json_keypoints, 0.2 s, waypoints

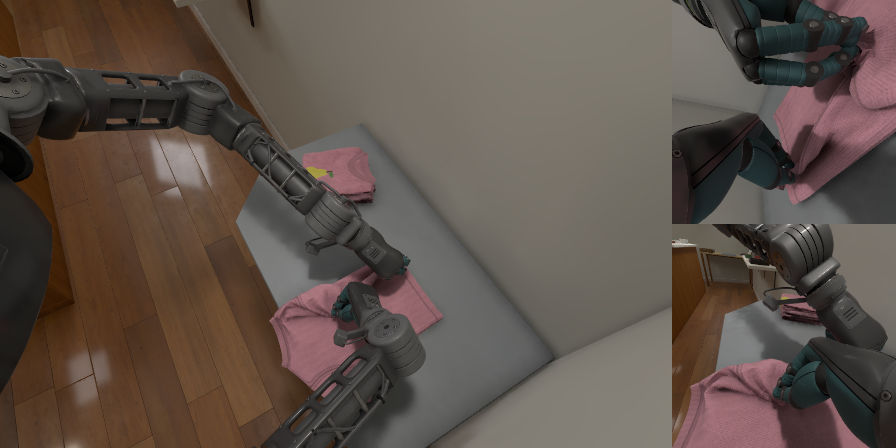R 506 71 39, -42 6 -91, 15 99 0, 0, tips 13 48 122, 21 46 124, 4 53 126, -13 47 122. L 635 176 32, 46 33 -82, -58 81 0, 0, tips 15 -37 126, 22 -50 126, 4 -48 125, -13 -47 121. Base. Camera 464 -200 816, 6 53 -85, 100 -7 2
{"right": {"points": [555.4, 62.9, 148.1, 504.0, 60.8, 39.2, 507.1, 80.5, 39.2], "thumb": [12.6, 47.9, 122.4], "index": [21.4, 45.5, 123.9], "middle": [4.1, 52.7, 126.4], "ring": [-12.5, 46.6, 121.8]}, "left": {"points": [579.7, 136.4, 130.9, 629.6, 184.4, 32.3, 641.2, 168.1, 32.3], "thumb": [15.2, -37.2, 125.6], "index": [21.6, -50.4, 125.7], "middle": [4.3, -48.4, 124.9], "ring": [-12.6, -47.0, 121.4]}, "base": [0.0, 0.0, 0.000]}

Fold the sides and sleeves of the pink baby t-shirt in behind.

{"right": {"points": [555.8, 61.7, 142.2, 504.6, 59.5, 33.2, 507.7, 79.2, 33.2], "thumb": [19.4, 73.7, 108.4], "index": [18.4, 29.7, 115.4], "middle": [4.9, 41.2, 120.1], "ring": [-12.5, 46.5, 121.8]}, "left": {"points": [579.2, 133.9, 125.7, 630.4, 183.3, 28.5, 642.0, 167.0, 28.5], "thumb": [18.8, -72.8, 108.7], "index": [18.7, -30.4, 116.7], "middle": [4.9, -39.7, 120.0], "ring": [-12.6, -47.3, 121.4]}}
